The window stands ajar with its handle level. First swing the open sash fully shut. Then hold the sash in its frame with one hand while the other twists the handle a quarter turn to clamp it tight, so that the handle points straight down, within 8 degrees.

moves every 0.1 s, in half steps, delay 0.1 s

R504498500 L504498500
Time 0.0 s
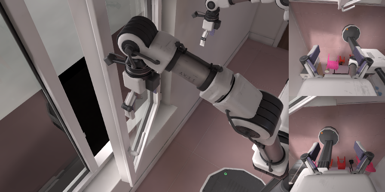C550 R573700510500600500559500581096e633617466 L491630349500600500559500581096e557613327

R504502500 L504500500
R504508500e494512504 L504508500e495510506
R503516499e494522504 L504516500e495520506
R503524499e497532503 L504524500e495530506
R502532501e497538503 L504532502e495538506
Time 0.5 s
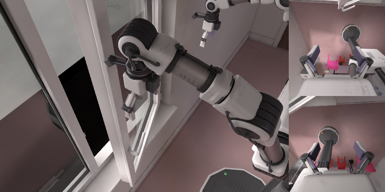C550 R573703509500600500559500581096e633620466 L491633349500600500559500581096e557616326

R504542502e496546505 L504540500e495544506
R504548500e496548505 L504546500e497546503
R504554500e493550506 L504554500e499546497
R503552499e493550506 L504552500e498544499
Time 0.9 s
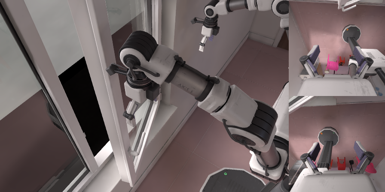C550 R573712509500600500559500581096e632629467 L491642349500600500559500581096e558625326

R503546499e494548504 L504544500e497544503
R503538499e497544503 L504536500e494544508
R504536502e497544503 L504538500e495544506
R504540502e496546505 L506540501e496544505
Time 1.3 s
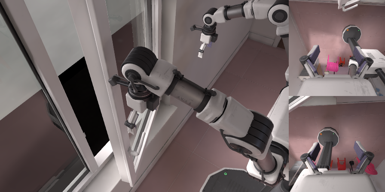C550 R573722509500600500559500581096e632637467 L491651349500600500559500581096e558634325

R504542502e496546505 L504540500e495544506
R504540500e497546503 L504538500e494544508
R503542499e497546503 L504542500e495546506
R503540499e497548503 L504542500e495546506
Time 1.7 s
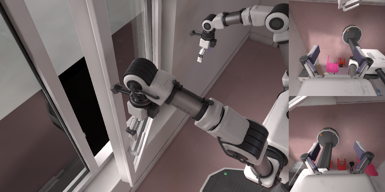C550 R573730509500600500559500581096e632646467 L491660349500600500559500581096e558643325

R503542499e496548505 L504542500e496546505
R504542502e497548503 L504542502e495546506
R504542502e496548505 L504540502e495546506
R504544502e496546505 L504542500e496546505
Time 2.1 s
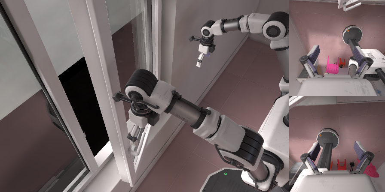C550 R573739509500600500559500581096e632655467 L491669349500600500559500581096e558652326

R503542499e497546503 L504540500e496544505
R503540499e497546503 L504538500e495544506
R503540499e497546503 L504540500e495544506
R504540500e497546503 L504540500e495546506
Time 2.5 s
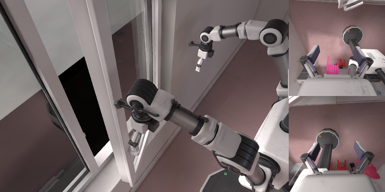C550 R573748509500600500559500581096e632664467 L491678349500600500559500581096e558660325

R504540500e497546503 L504540500e495546506
R502542501e497548503 L504542502e495546506
R502544501e496548505 L504544502e496546505
R503546499e496548505 L503544499e497546503
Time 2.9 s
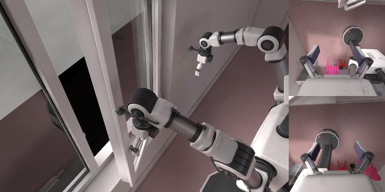C550 R573757509500600500559500581096e632673467 L491687349500600500559500581096e558669326

R504542500e497546503 L503540499e496546505
R503540499e497546503 L504540500e496544505
R502540501e497546503 L504540500e496546505
R502542501e497548503 L504542500e496546505
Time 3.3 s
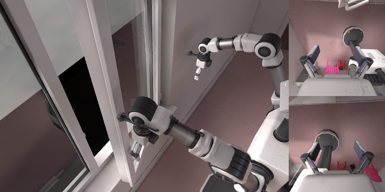C550 R573766509500600500559500581096e632682467 L491696349500600500559500581096e558678325

R504540502e498546504 L504540502e494546508
R504534500e499544502 L504534502e492546512
R503524499e500538500 L504524500e490542513
R503516499e497526501 L504514500e491528509
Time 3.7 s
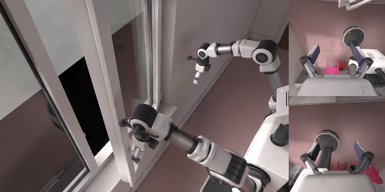C550 R573774510500600500559500581096e633691466 L491704349500600500559500581096e557687327

L503506499e495512506
hold
hold
hold
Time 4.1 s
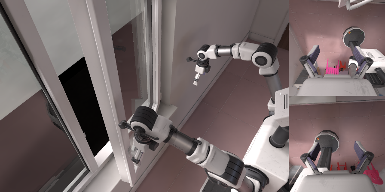C550 R573775509500600500559500581096e633692466 L491705349500600500559500581096e557688327

R484518488494502508460 L502506510500498500460
R462536473486504516460 L502512521502494501500
R442552462479508521460 L501518531504492502500
R431558455475508526460 L501520536505490503500
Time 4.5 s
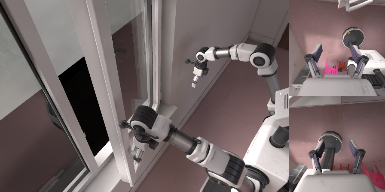C550 R566781505492599492560511579055e629694467 L491707353500600501556499583061e558688327

R425564452473510529460 L501524540505488503500
R422566450472510531462 L501526547507484503500
R421570452474512532500 L501528551509482504500
R420570454474512532500 L502530554511480505500
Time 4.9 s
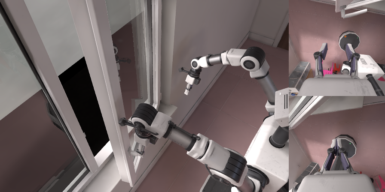C550 R549795495472593476561537570000e619701469 L490713362498600505547497588056e559687329

R420572459472512531500 L501534555514478504500
R421574461470512530500 L503534556516476503500
R424576465470514530500 L502534558516474503500
R426578466472514531500 L502534558517472501500
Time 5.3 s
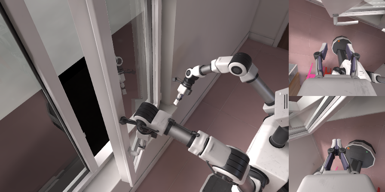C550 R533810487452579462557561555000e607714473 L490721373494599513532489594056e562686330

R430580465474514532500 L503534556519472502500
R432582462474514532500 L503532554520472500500
R437584455474514532500 L503532554520470500500
R442584453477516531500 L502530552520472500500
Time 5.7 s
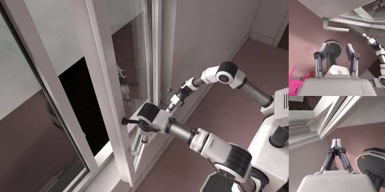C550 R518827479434560455547580538000e596733476 L490728385490597524512477597056e564685332

R449584448477518531500 L504528548519472498500
R455584444479518532500 L504526544519474498500
R463578441479520532500 L504524539516476499500
R471570443481522531500 L502522534516480499500
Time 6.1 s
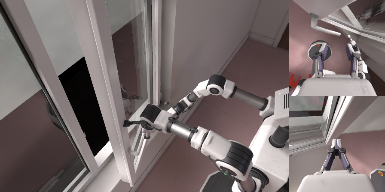C550 R508844468418538456532593520000e587755472 L490734394486593533494466594056e565684334

R480558449483520527500 L502516529514482498500
R487544457487516523500 L502512521512486499500
R495524473 L503506512
R500508491497504505500 L505500504503498499500
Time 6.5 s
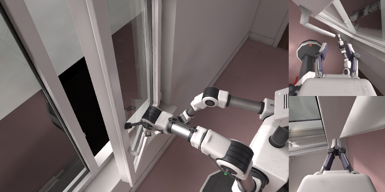C550 R505854459410522463520598508000e583770467 L490737399483591538484459590056e565684334

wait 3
R503498499
hold
L506496501
hold
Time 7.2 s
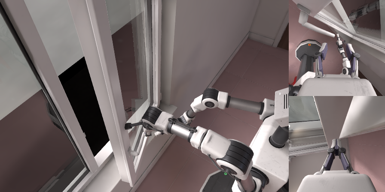C550 R505854459409521463519598508000e583770467 L490737399484591538484459590056e565684334

hold
hold
R480498506 L499502513505492503500
R459498512 L494504528512484503500
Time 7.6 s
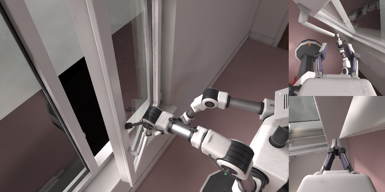C550 R503854459409521463519598508000e583771467 L490737399483590539483458589056e565684334

R458498514 L490506540520478505500
R468498512 L487508542523474506500
R474496508500504500500 L484510539524470509500
R472496507500508500500 L480510533525470512500
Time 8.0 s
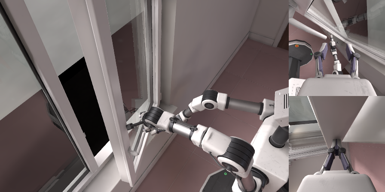C550 R496854461409521463520598508000e584775467 L487739407472583548470445578056e567683337

R462496511499512502500 L470514526526470516500
R457496513499512502500 L462514515523474522500
R458496514502512501500 L458516505522476523500
R460498515502514501500 L457516498524478524500
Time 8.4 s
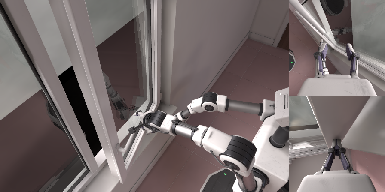C550 R488854464407520470520598506000e583779466 L479742411452570553464429561056e567683337

R465498514500514500500 L458518491526480525500
R464496516500514500500 L457522489527482528500
R465496519500514500500 L453530492529484527500
R465500519500514500500 L452536495529486527500
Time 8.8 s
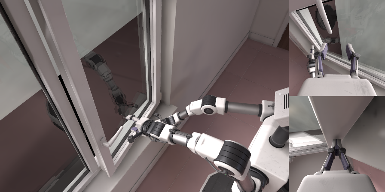C550 R480854467404521479520598504000e583784464 L469747409434549557472414542056e561686333

R469498519500512500500 L449542501530488525500
R475498517500510500500 L448544502530490525500
R481500513500508500500 L447546509532492526500
R486498511500506500500 L447544509532492526500
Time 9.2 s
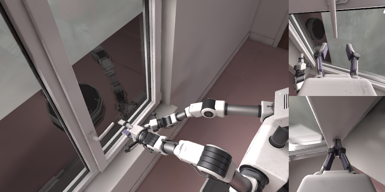C550 R473854470403521486521598503000e584791463 L458757410424524560485403520056e546695336

R490496508500504500500 L447532511532492526500
R485496513 L444522516528492524500
R483496514 L440514530519496516500
L440506538
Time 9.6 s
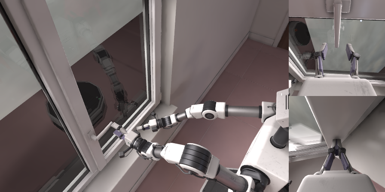C550 R473854471403521487520598503000e585794463 L447762413419500559500400501056e533706346

R499502502500500500510 L505502498498500499500
R497502501500500500505
R497502501
hold
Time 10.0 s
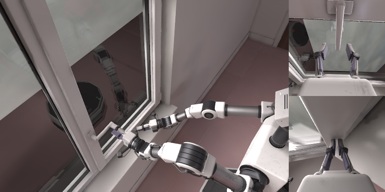C550 R473854471403520487520598504000e585793463 L448762413419501559499400501056e533705345

L501498503498500499500
R498500504
R499500502
R502498501
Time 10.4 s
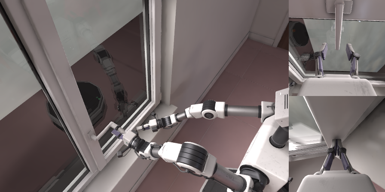C550 R473854471403520487520598503000e584792463 L447762413419502559499400502056e534705345

L502498501
R505496498
hold
L502496501
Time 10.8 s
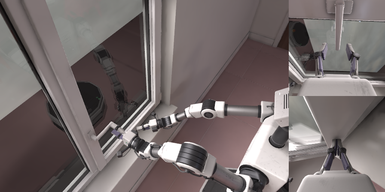C550 R474854471403521487520598503000e584791463 L447762413419502559499400502056e534705344

R502496501 L489496510502500501500
R497496505 L474496523
L465498532502498501500
L466498531502498501500
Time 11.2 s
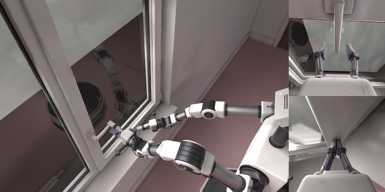C550 R473854470403521486520598503000e584792463 L443762417419501559499400501056e533707349

L477498520
hold
hold
hold
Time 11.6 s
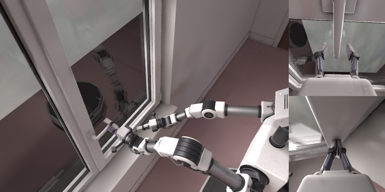C550 R473854471403520486520598503000e584792463 L440761419419500559500400500056e532709352

hold
hold
hold
L499500502
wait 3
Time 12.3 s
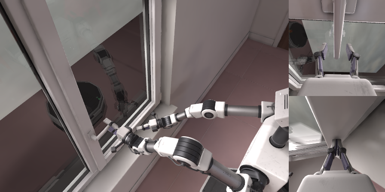C550 R473854471403520486520598504000e584792463 L439762419419500559500400500056e531709353

L501500503501500503460
L501502503498500504460
L499516502487502509460
L499530497475500517460
L497544497468500521479
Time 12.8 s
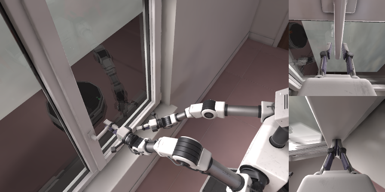C550 R473854471403520486520598503000e584792463 L439762419419498559506400505017e530710353

R497500505 L494560493466500522500
L492560490463500523500
L491556487463498523500
L488554483463498523500
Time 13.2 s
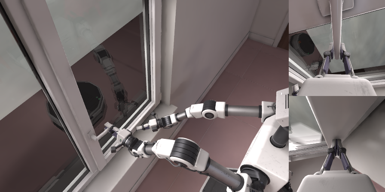C550 R474854471403521486520598503000e585793463 L438769418420498559522406526017e527715353

L485552480463498523500
L482550476463498523500
L480548476463498523500
L479544473466498522500
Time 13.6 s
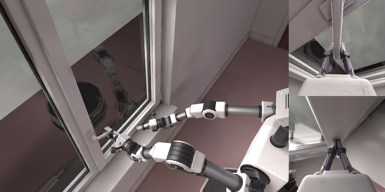C550 R474854471403520486520598503000e585793463 L437775416420498560537420547016e523719352

R497500505 L477542469466498522500
L476538467465498523500
L474536466465498523500
L471532462465498523500
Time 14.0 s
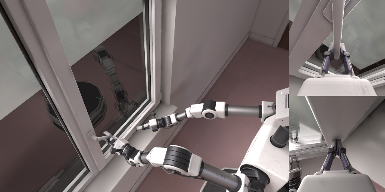C550 R474854471403520486520598503000e585793463 L434781412420498560548439563016e520724349

L469528462465496523500
L470524460466496522500
L468520459468496522500
L467518458468498522500
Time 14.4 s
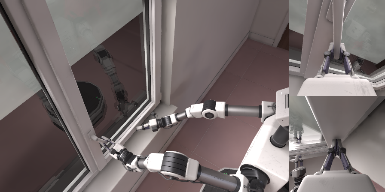C550 R474854471403520486520598503000e585793463 L430784407420499560556465575016e517727345

L466514455468498522500
L466508455469496523500
L467506456470496521500
L474502466483496514500
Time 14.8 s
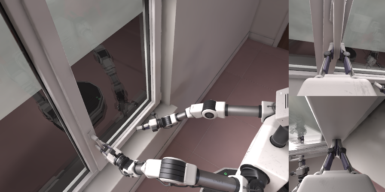C550 R474854471403520486520598503000e585793463 L426786401420500560560493580016e516730340

L480502476493496506500
hold
hold
R510496502499504497538 L493500492502498501540
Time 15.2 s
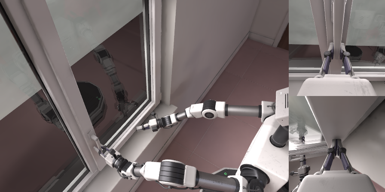C550 R474854471403520486520598503000e585793463 L425786400420500560560500580016e516730339

R523492502 L501498498
R542486500500502500500 L519498498
R563482507 L542492486
R582478514 L565492469
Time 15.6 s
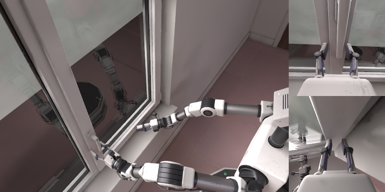C550 R478853470403521487521598503038e582780464 L425787398419499559559500581056e517728336

R588478514 L579496453
R581480511 L582498443
R569484508 L574500444500500500500
R541490501500498500500 L546500462
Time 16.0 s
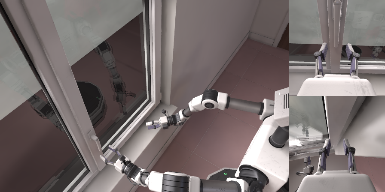C550 R495849473403521488521598503038e583767466 L441786388419499559559500581056e520725318

L520498485
hold
hold
R504498502
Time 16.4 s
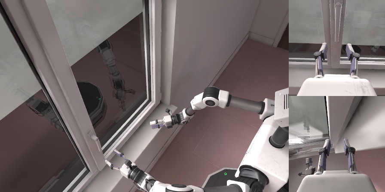C550 R498849474403521487521598503038e583766467 L444786385419499559559500581056e521726314

hold
hold
L505496498
L506496496
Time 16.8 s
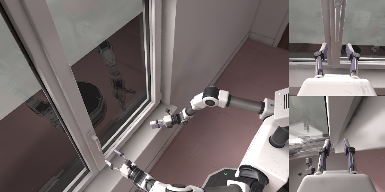C550 R498848474403521487521598503038e583766467 L445786385419499559559500581056e521726314

R503498499
hold
hold
hold
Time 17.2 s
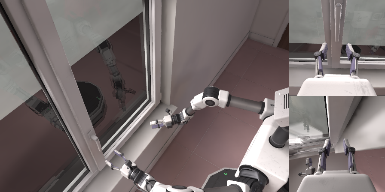C550 R498848474403521487521598503038e583766467 L445786385419499559559500581056e521726313

hold
hold
hold
hold
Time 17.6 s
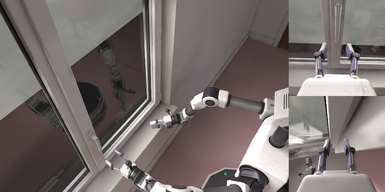C550 R498848474403521487521598503038e583766467 L445786385419499559559500581056e521726313

hold
hold
hold
hold
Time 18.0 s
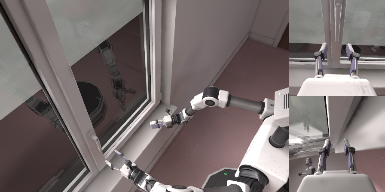C550 R498848474403521487521598503038e583766467 L445786385419499559559500581056e521726313

done
